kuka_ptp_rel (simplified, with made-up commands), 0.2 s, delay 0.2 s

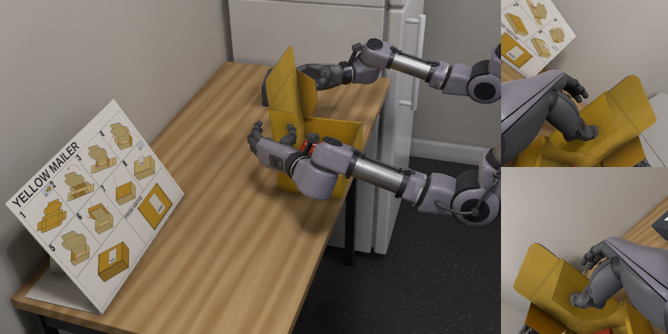R joints 18 6 87 78 -42 23, 643 -115 1030, 23 97 0, 97 -23 0, 58, tips 15 10 123, 24 83 126, 5 83 126, -14 83 122, -36 83 110. L joints 17 6 89 76 -41 25, 640 119 1030, 26 -97 0, -97 -26 -1, 58, tips 15 -10 124, 24 -83 126, 5 -83 125, -14 -83 122, -36 -83 110. Torso joints 592. Base. Camera 200 1329 1809, 32 -76 -57, -94 -35 -7

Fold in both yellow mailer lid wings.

R: GRIP(54.5)
L: GRIP(56.2)
